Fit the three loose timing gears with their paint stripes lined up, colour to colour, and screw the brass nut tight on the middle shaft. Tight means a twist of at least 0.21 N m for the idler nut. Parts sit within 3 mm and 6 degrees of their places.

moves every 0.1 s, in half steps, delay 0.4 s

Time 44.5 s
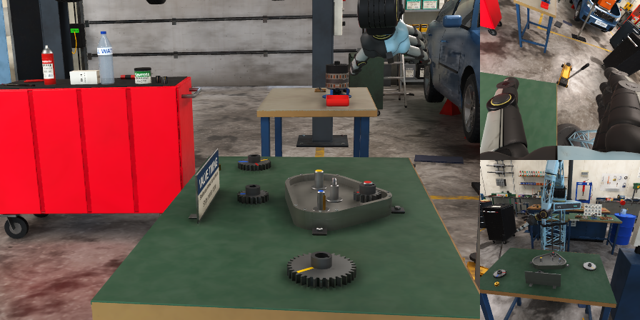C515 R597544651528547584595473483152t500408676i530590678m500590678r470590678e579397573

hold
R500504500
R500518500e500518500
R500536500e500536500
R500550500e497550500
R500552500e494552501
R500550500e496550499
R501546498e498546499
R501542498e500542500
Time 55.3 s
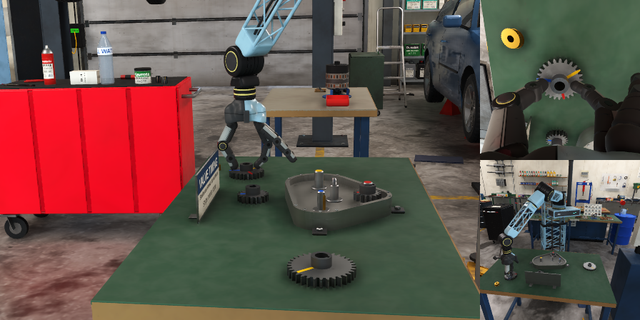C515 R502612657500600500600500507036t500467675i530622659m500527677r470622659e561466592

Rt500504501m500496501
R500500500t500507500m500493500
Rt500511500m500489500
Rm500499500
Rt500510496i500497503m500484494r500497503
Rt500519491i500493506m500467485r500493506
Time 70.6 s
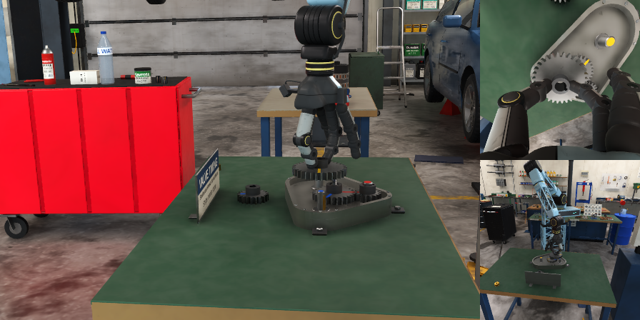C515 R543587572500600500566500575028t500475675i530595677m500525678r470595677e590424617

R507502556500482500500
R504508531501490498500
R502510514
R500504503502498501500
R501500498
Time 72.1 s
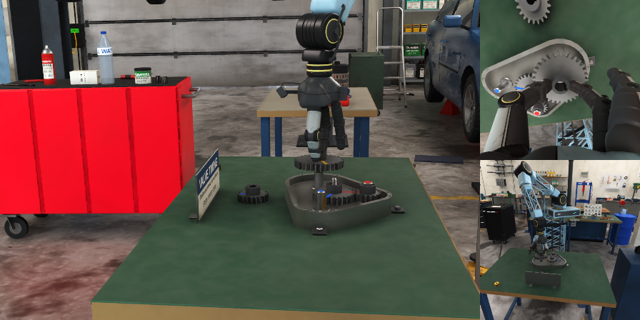C515 R546591602500600500537500593028t500475675i530595677m500525678r470595677e604429640

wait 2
R501500498501500498500
R501508496
R501514496
R500514500
R502516501
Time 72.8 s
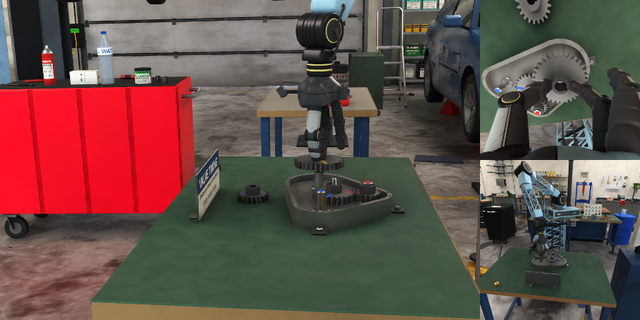C515 R546591602500600500537500593028t500475675i530595677m500525678r470595677e604430640

R501520498
R500520497
R501516498
R501514498
R501514498
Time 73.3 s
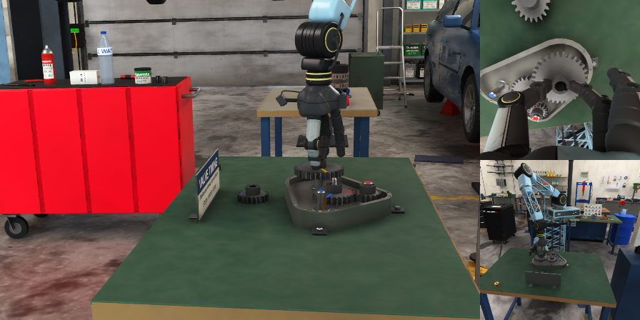C515 R546598601501600500537499593028t500475675i530595677m500525678r470595677e600434640

R501510498
R501502498
R501496498
hold
hold
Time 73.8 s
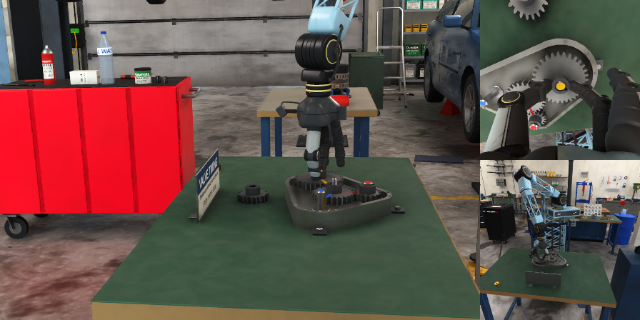C515 R546603601501600501537499593028t500475675i530595677m500526678r470595677e598437640

hold
R501500498t500514495m500475491
Rt500501500m500499500
Rt500499500m500500501
R501498498t500499500m500500499
R503496500m500499499
R502490501t500499500m500500499
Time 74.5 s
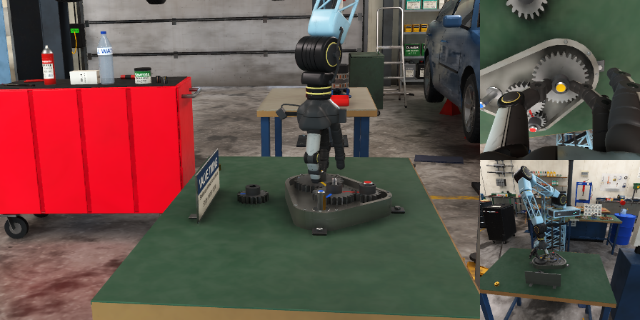C515 R546604601500600501537499593029t500474675i530595677m500526678r470595677e597439639

R500474500t500495499i500502499m500503499r500502499
R498456499t500490499i500516491m500508499r500516491
R496438499502500501500t500488500i500519489m500510500r500517491
R487432500502500504500i500518488r500516490
R467444500501498511500i500515489r500514489
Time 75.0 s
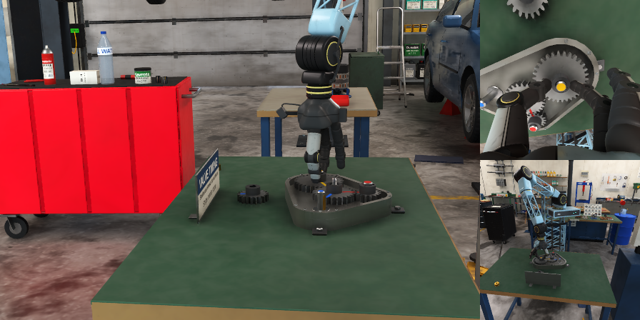C515 R546603601500600501537499593034t500472676i530595677m500529678r470595677e598437639

R443464499504496518500i500511491m500501500r500512491
R416484498506496522500i500507494r500509493
R397498497504496521500i500504497r500505496
R387514499501494506500
R388526502499494489500
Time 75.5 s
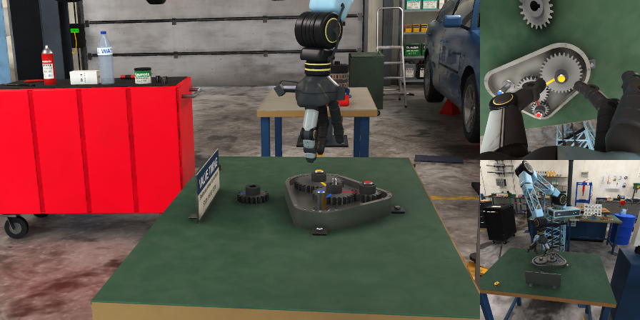C515 R543590601496600502537500593055t500460676i530617663m500538678r470615665e603428638

R399536501496496479500
R421538498495496481500
R454538498495498486500
R479538501
R493528500
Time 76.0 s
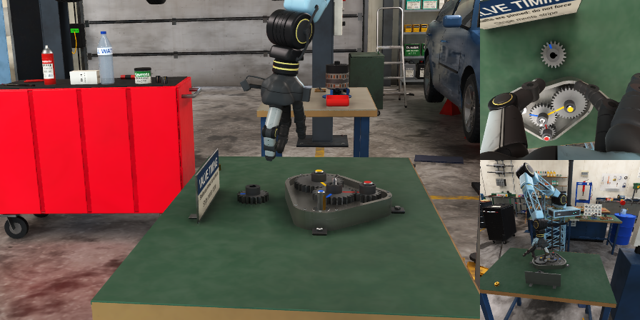C515 R515591601491600503532500595056t500460676i530625657m500538678r470624657e592442636

R498516499
R503506500
R502504501500500500500
hold
R500502500
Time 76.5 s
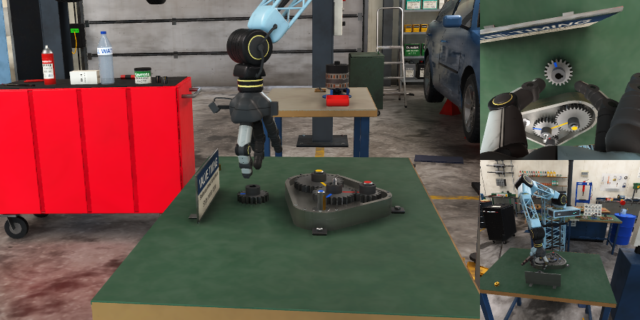C515 R506600601500600500531500595056t500460676i530625657m500538678r470624657e586454636

hold
hold
hold
R500516497t500503500m500497500
R499534494t500505500m500495500
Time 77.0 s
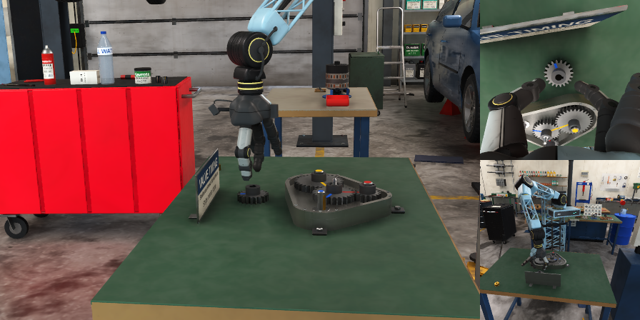C515 R506601601500600500531500595056t500460676i530625657m500538678r470624657e586455636

R500544493m500495500
R500538497t500505500m500495500
R501528498t500503500m500495499
R500520500t500510498i500497503m500485496r500496503
R500512500t500501500i500500499m500499500r500500499
Ri500501499m500504501r500501499
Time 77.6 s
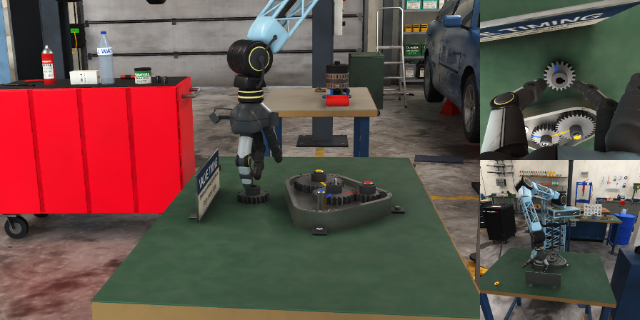C515 R506606600500600500531500595048t500463676i530625657m500534678r470624657e584459636

Ri500502498m500506502r500503498
Rm500503501
Rt500501500m500499500
Rt500505500m500495500
Rt500508500m500491500
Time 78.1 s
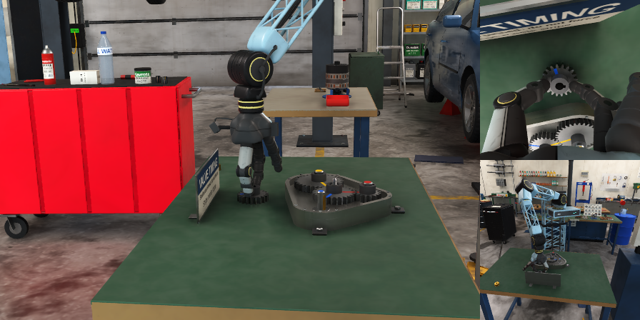C515 R506611600500600500531500595038t500468675i530624658m500529677r470623658e583462635

Rt500510500m500489500
Rt500499500m500493500
Rt500509497i500497503m500484494r500498502
Rt500520492i500493506m500469485r500495505
Rt500530487i500493506m500458477r500491507
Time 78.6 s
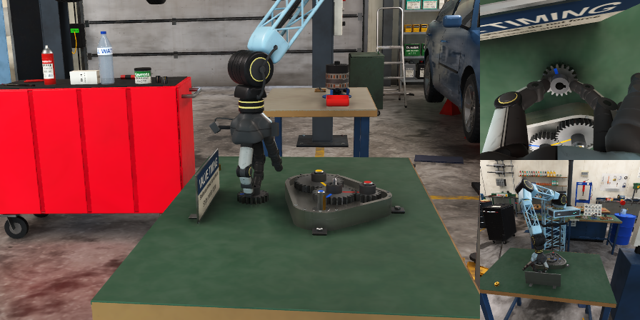C515 R506611600500600500531500595033t500470676i530625657m500527678r470625657e583462635

Ri500492506m500460479r500492507
Rt500530487i500492506m500458478r500492506
Rt500529488i500492506r500492506
Ri500492505r500492505
Ri500492505r500492505
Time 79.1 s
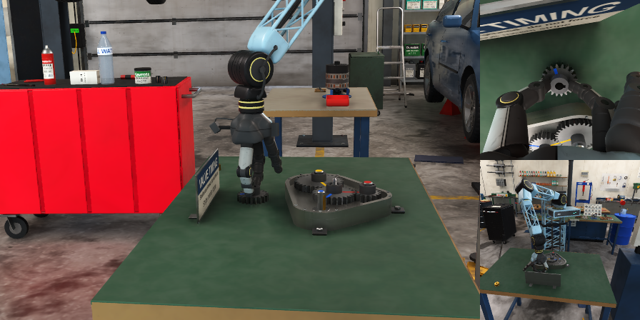C515 R506611600500600500531500595028t500472675i530619662m500524678r470619662e583462635

R500496500i500492505r500494504
R500494500i500492504r500494504
R500488500
R500478500i500496502r500499500
R500460500i500495502
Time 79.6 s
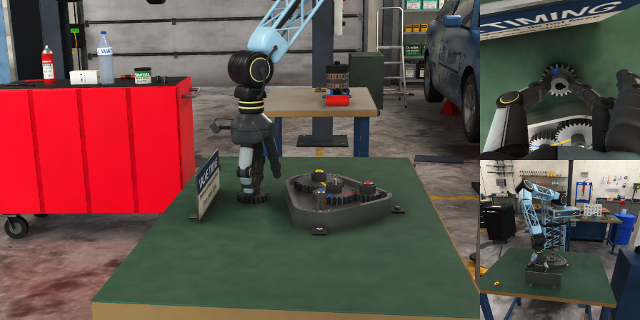C515 R506611600500600500531500595028t500472675i530607670m500524678r470607670e582462635

R501444498500502500500r500500499
R502420497500504500500r500497501
R507410490500510500500r500495502
R517416481500528500500r500494502
R530434467498548499500
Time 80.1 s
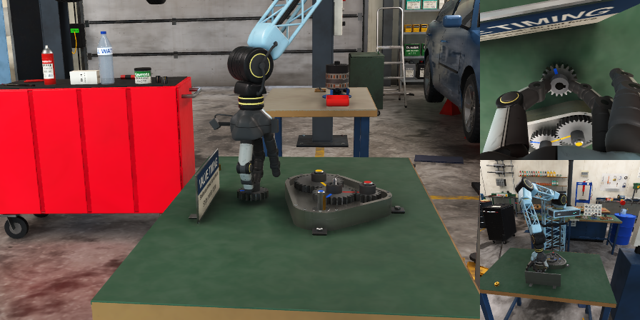C515 R506606600500600500531500595028t500472675i530596676m500524678r470602673e584457636

R536458457500562500500
R540476450500568500500
R544490448500570500500
R545494451498572499500
R545496451498572499500
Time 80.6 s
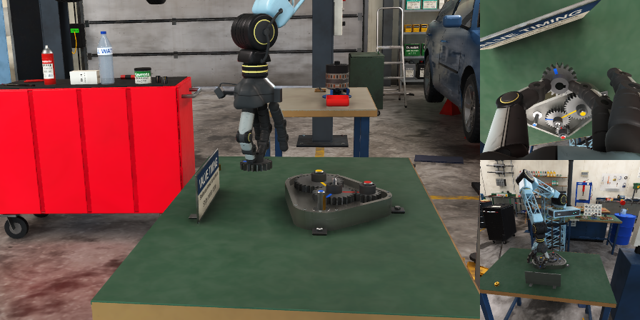C515 R510589597499600500549500587028t500472675i530595676m500524678r470595676e589443633

R543496450500572500500
R543496450500570500500
R543496450500570500500
R545496451500572500500
R543494450500572500500
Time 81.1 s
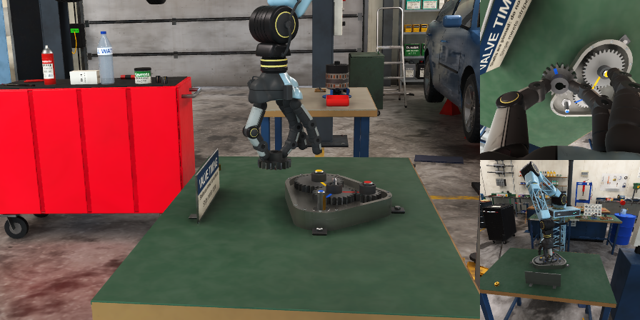C515 R521587584500600500591500542028t500472675i530595676m500524678r470595676e588430621

R543494450498572499500
R545496451498572499500
R542496454500570500500e496470414
R540498455501564498500e497474415
R530502465501548498500
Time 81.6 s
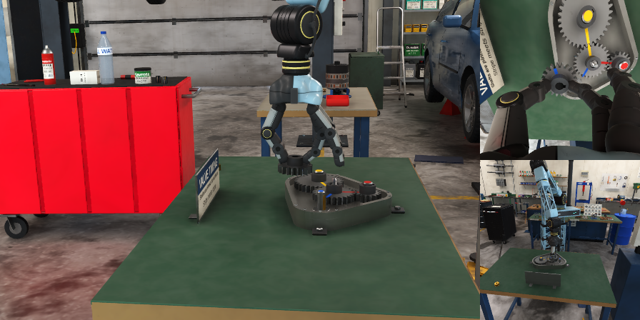C515 R533587570499600500597501474028t500472675i530595676m500524678r470595676e585418599

R520508480500530500500
R510508493500514500500
R505506496
R500504497
hold
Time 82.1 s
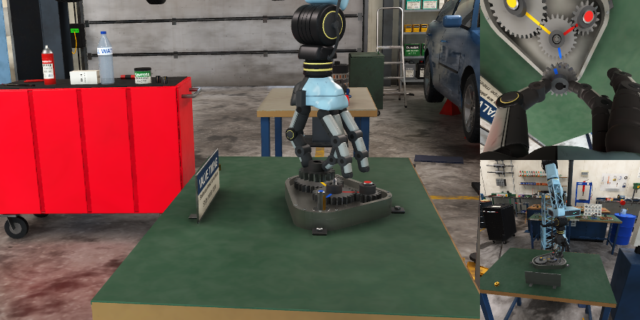C515 R541587560500600500572500430028t500473675i530595676m500524678r470595676e584413583

R499498502
hold
hold
hold
R503508500498500499500
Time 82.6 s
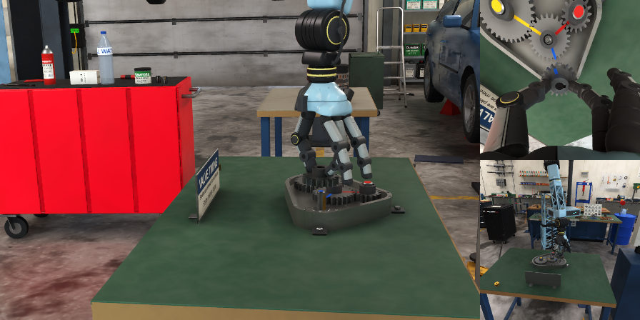C515 R543590559500600500567500426028t500473675i530595676m500524678r470595676e583414580

R504518501497500498500
R503522502
R502516501
R502514501
R502516501
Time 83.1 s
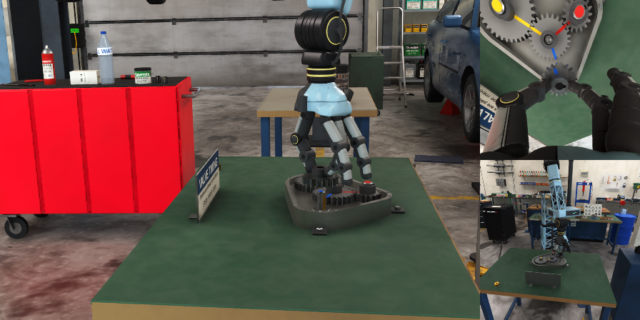C515 R543591559500600500567499426028t500473675i530595676m500524678r470595676e582416581

R502522501
R501524498
R501520498
R500518500
R502518501
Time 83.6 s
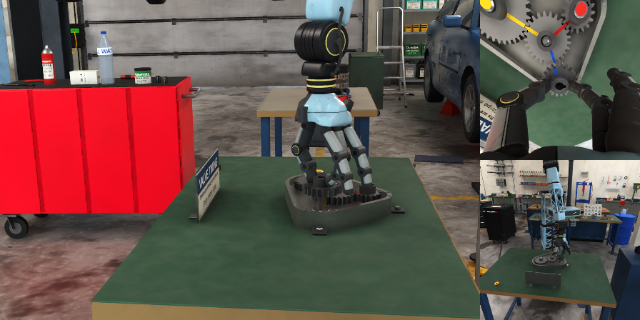C515 R543597559501600499567498426028t500473675i530595676m500524678r470595676e578420580

R500518500
R501514498
R503508500
hold
hold
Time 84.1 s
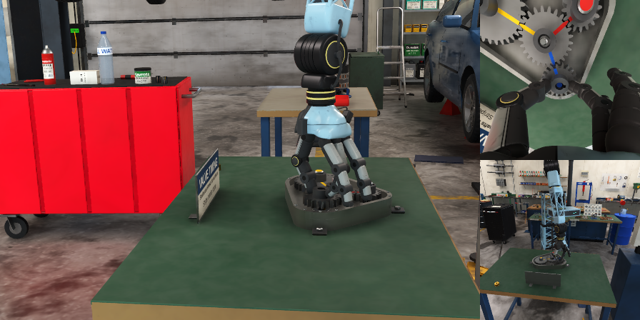C515 R543603559501600499567498426028t500473675i530595676m500524678r470595676e575424579

hold
R502502501t500515495m500477491
Rt500499500m500499500
Rm500500501
R500500500m500501500
R500498500t500500499
R500492500t500499500i500502499m500501499r500502499
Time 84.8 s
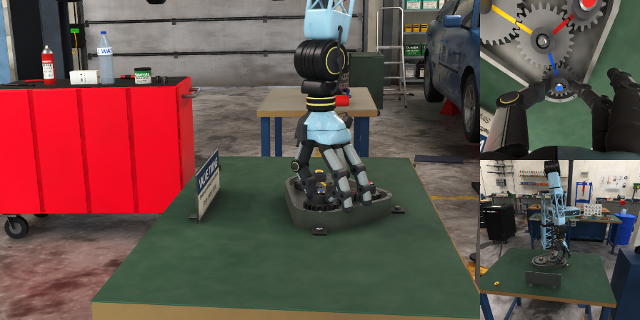C515 R543605559501600499567498426029t500472675i530595676m500524678r470595676e574425578

R501472498t500495500i500505497m500505499r500506498
R500452500t500490500i500516492m500510499r500517491
R498434506500496503500t500489500i500517490m500512500r500520488
R492432517501490506500t500493500i500516490m500508500r500518488
R479446537504476511500i500514489m500503501r500512491
R469468560507464518500i500511492r500508494
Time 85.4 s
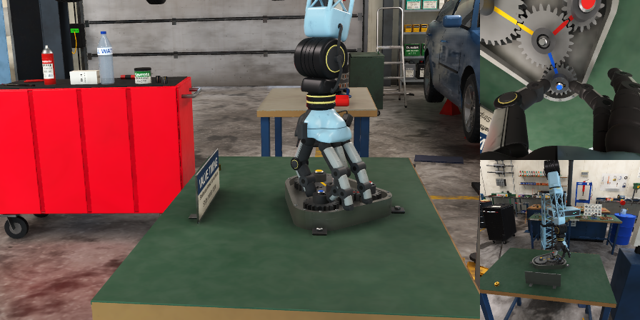C515 R543602559501600499567499426036t500469675i530596675m500528678r470597675e576424579

R458486578510454523500i500507494r500505496
R453492588513448525500r500503497
R454494586515448524500
R459494580517450521500r500501499e486502406
R458494578518452519500i500503497
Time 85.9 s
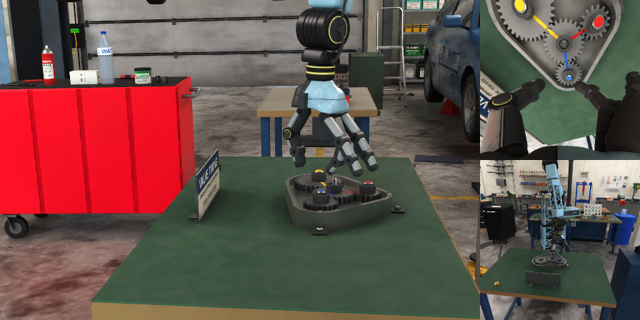C515 R539589566493600501578506437056t500459675i530621660m500539678r470621660e585412583

R449494590522448517500i500503497r500501500
R441498603527442513500i500503497e465542430
R438500614532438507500i500503497e463550456
R435504614535438504500e462552481
R437504613533438500500i500505496e464554505
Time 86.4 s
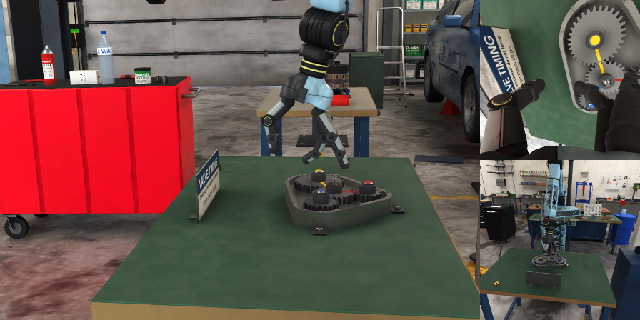C515 R527587590471596505594529483056t500459675i530618663m500538678r470625657e582413566

R437506613532438497500e465556516
R436508610532440491500i500506495e465560513
R438510604529444489500i500505496e462568514
R440510598524446485500i500504496e459578504
R444512593517448481500i500503497e460584507
